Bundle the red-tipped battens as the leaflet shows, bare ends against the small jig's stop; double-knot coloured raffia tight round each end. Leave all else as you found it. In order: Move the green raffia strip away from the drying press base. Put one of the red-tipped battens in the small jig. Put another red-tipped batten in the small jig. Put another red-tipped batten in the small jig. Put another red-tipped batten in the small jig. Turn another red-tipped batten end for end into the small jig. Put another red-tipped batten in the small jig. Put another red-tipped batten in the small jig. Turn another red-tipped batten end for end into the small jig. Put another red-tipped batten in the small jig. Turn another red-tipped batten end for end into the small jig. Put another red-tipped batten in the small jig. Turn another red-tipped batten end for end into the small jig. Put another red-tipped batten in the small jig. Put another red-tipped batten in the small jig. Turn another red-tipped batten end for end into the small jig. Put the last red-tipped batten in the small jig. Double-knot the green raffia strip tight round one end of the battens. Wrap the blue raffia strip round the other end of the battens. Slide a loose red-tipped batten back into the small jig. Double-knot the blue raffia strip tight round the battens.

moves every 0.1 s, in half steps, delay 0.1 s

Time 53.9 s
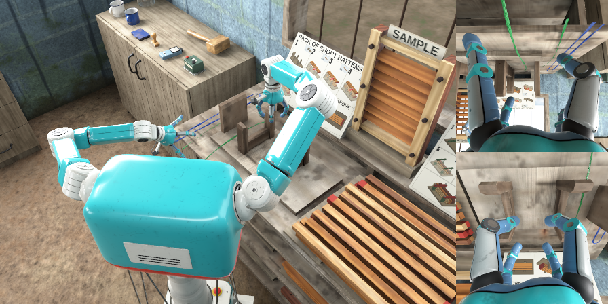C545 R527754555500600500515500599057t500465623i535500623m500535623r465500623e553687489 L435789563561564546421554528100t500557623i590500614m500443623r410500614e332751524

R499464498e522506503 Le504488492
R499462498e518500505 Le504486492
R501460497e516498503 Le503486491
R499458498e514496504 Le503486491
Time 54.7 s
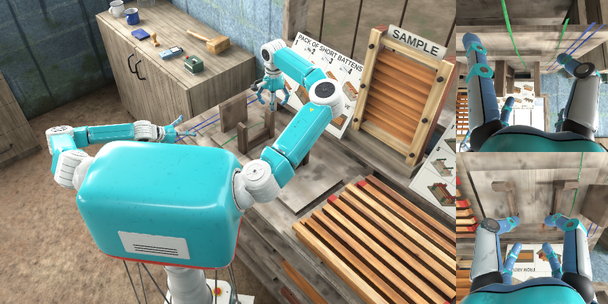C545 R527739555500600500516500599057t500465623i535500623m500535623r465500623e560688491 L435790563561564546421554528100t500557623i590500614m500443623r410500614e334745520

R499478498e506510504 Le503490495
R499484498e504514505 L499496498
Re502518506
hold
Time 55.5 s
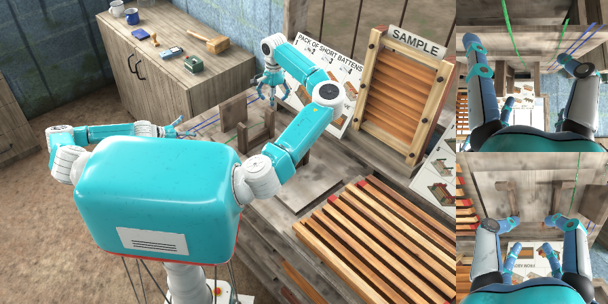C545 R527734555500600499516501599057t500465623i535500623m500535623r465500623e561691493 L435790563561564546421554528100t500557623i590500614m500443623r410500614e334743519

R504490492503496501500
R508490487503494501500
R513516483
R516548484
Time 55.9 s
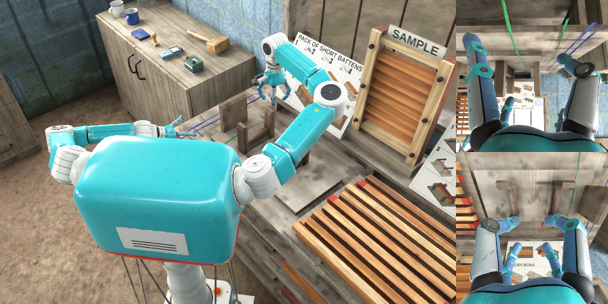C545 R528733554500600500514500599057t500465623i535500623m500535623r465500623e563690491 L435789563561564546421554528100t500557623i590500614m500443623r410500614e334743519

R518576484
R519592481
R522606478
R529612472
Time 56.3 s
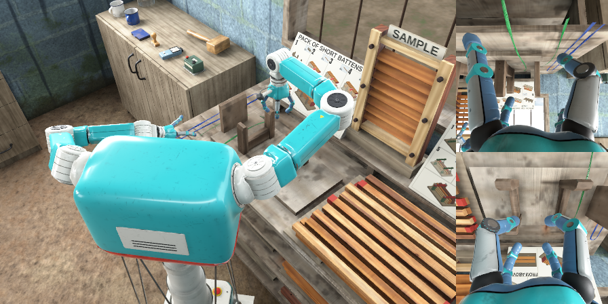C545 R532748550500600500513500599057t500465623i535500623m500535623r465500623e568698488 L435789563561564546421554528100t500557623i590500614m500443623r410500614e334743519

R551588450
R571554427
R585524412e555484404
R591506405
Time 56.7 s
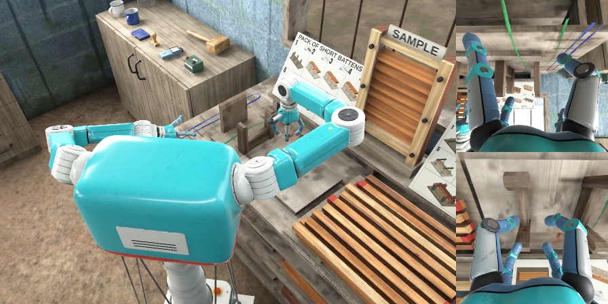C545 R540767542500600500513500599057t500465623i535500623m500535623r465500623e577705477 L435790563561564546421554528100t500557623i590500614m500443623r410500614e334743519

R590498402
R585502399
R568512390
R550522381
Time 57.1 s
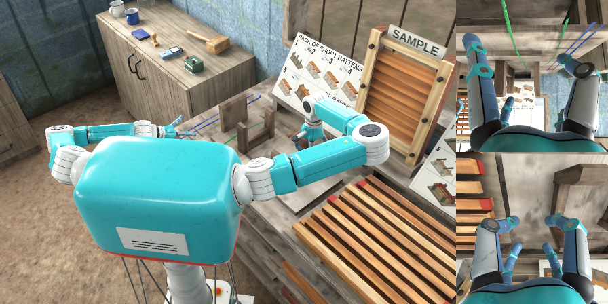C545 R562769518500600501513499599057t500465623i535500623m500535623r465500623e586698452 L435789563561564546421554528100t500557623i590500614m500443623r410500614e334743519

R540528376
R535530375
R535530375
R535528375
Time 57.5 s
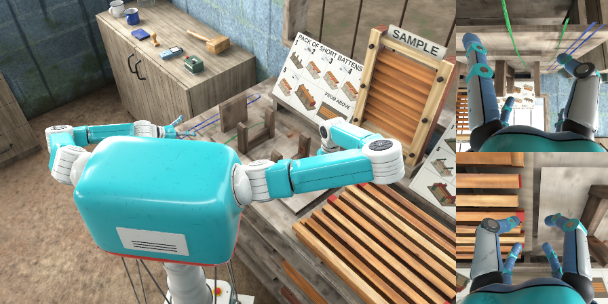C545 R571776492500600501513499599057t500465623i535500623m500535623r465500623e585689428 L435789563561564546421554528100t500557623i590500614m500443623r410500614e334743519

R535528375
R534528376
R522526373e461458445
R507522372e461462450
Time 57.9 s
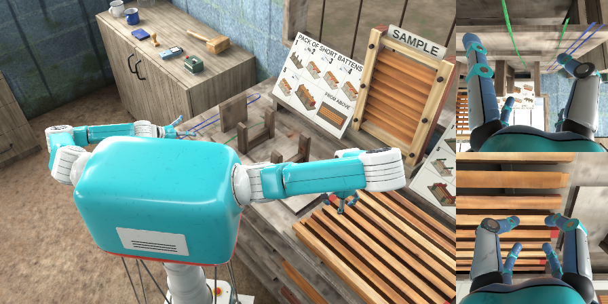C545 R578782464500600501513499599057t500465623i535500623m500535623r465500623e577678412 L435789563561564546421554528100t500557623i590500614m500443623r410500614e334743519

R494516370501500502500e459462457
R489514367e458462467
R493510368e460466475
R498506377e469474481
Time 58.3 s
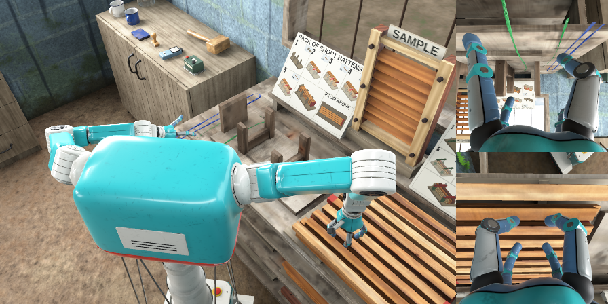C545 R577787436500600501512499599057t500465623i535500623m500535623r465500623e567669403 L435789563561564546421554528100t500557623i590500614m500443623r410500614e334743519

R501502424e482486489
R502500474
R501498497
hold
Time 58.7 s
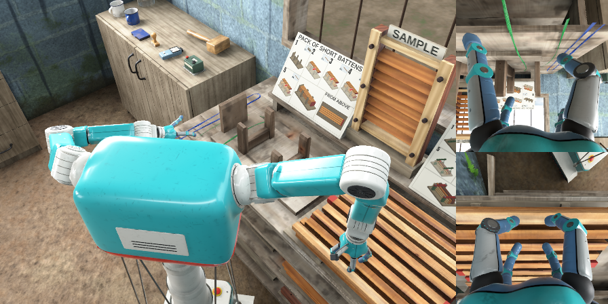C545 R577788418500600501512499599057t500465623i535500623m500535623r465500623e563666400 L435789563561564546421554528100t500557623i590500614m500443623r410500614e334743519

hold
hold
hold
hold
hold
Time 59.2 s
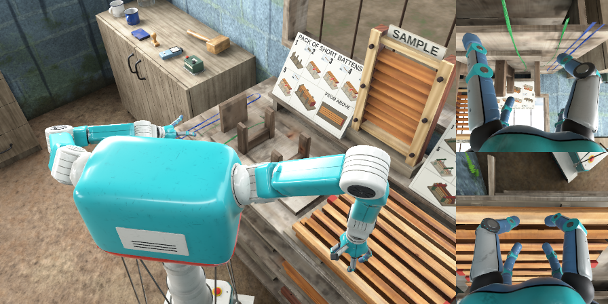C545 R577788419500600501512500599057t500465623i535500623m500535623r465500623e563666400 L435789563561564546421554528100t500557623i590500614m500443623r410500614e334743519

R506534486499502498500
R512568473
R508566480
R504542494
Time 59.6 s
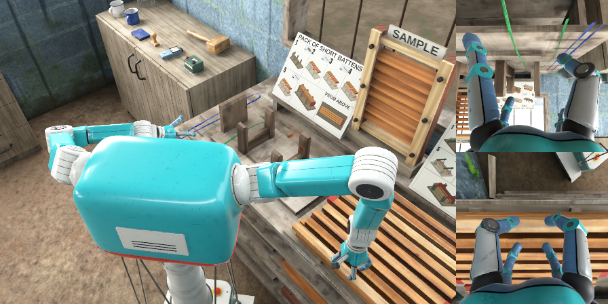C545 R578797415500600500513500599057t500465623i535500623m500535623r465500623e569671404 L436789563561564546421554528100t500557623i590500614m500443623r410500614e334743519

R497522497
R494514496
R497512497
R497510497
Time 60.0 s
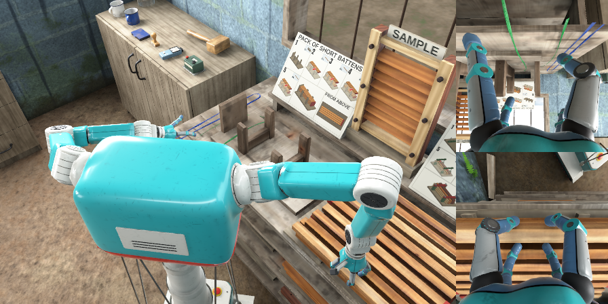C545 R578803415500600500513500599057t500465623i535500623m500535623r465500623e573678403 L435789563561564546421554528100t500557623i590500614m500443623r410500614e334743519

hold
hold
R499498498
Rr501500500
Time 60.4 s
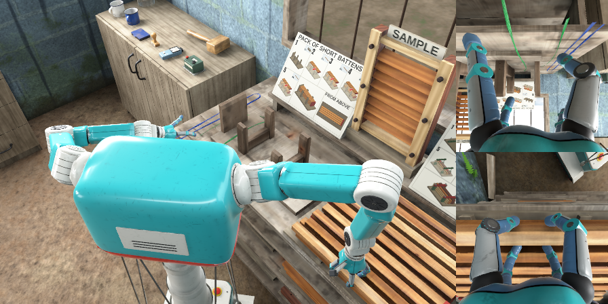C545 R577804414500600500513500599057t500465623i535500623m500536623r464500623e573679402 L435789563561564546421554528100t500557623i590500614m500443623r410500614e334743519

Rt500504500i496500500r501500500
Rt500512500i488500500r501500500
Rt500512500i488500500r500500499
Rt500501500i499500500m500497500r503500500
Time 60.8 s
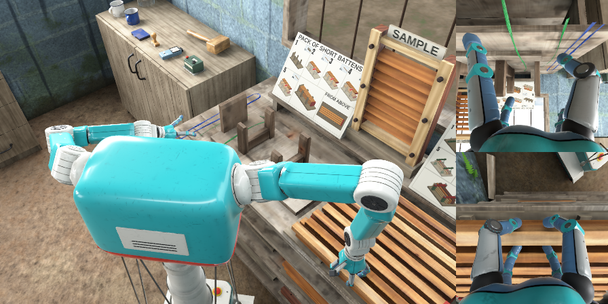C545 R577804414500600500513500599051t500472623i529500623m500536623r464500623e573680402 L435789563561564546421554528100t500557623i590500614m500443623r410500614e334743519

Rt500500498i497500498m500491498r509500498
Rt500504496i491500495m500483495r517500496
Rt500510495i484500493m500480493r520500493
Rm500484495r516500495
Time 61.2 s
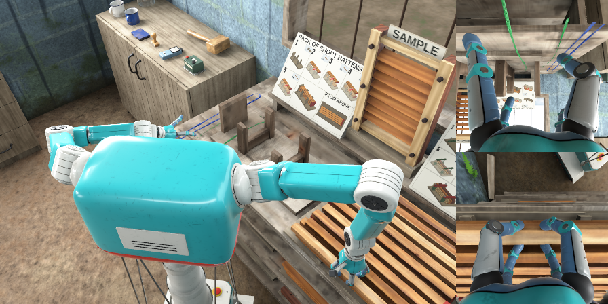C545 R577804414500600500513500599042t500474622i526500622m500530622r470500622e573680402 L435789563561564546421554528100t500557623i590500614m500443623r410500614e334743519

Ri486500494m500486495
hold
hold
hold
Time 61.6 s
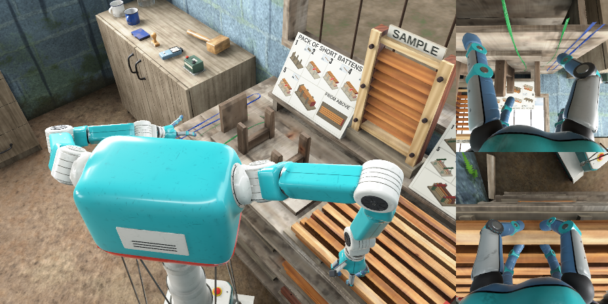C545 R577804414500600500513500599041t500475621i525500622m500529622r471500622e573680402 L435789563561564546421554528100t500557623i590500614m500443623r410500614e334743519

hold
hold
R500494500
hold
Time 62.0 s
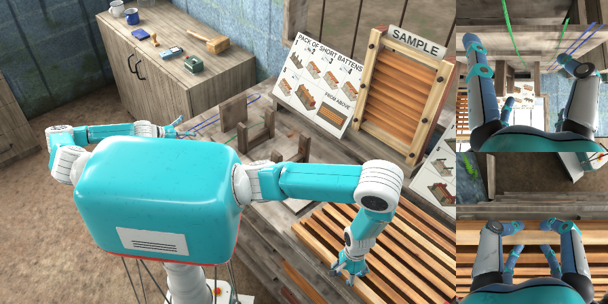C545 R577804414500600500513500599041t500475621i525500622m500529622r471500622e573680402 L435789563561564546421554528100t500557623i590500614m500443623r410500614e334743519

R499496498
hold
hold
R500486500i487499495m501486496r514499495
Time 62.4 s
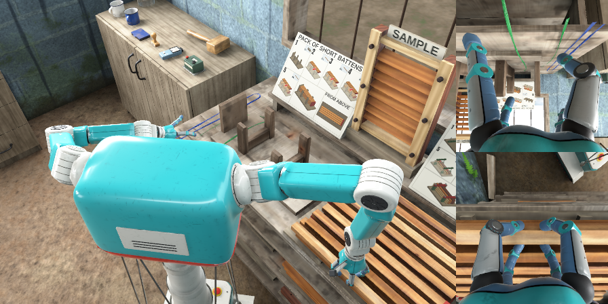C545 R577804414500600500513500599041t500475621i525500622m500529622r471500622e573679402 L435789563561564546421554528100t500557623i590500614m500443623r410500614e334743519

R500474500i487499495m501486496r514499495
R501462502i487498495m501486496r514498495
R506452511i487498495m502486495r514498495e491454537
R515452533i487498495m502486495r514498495e494456548
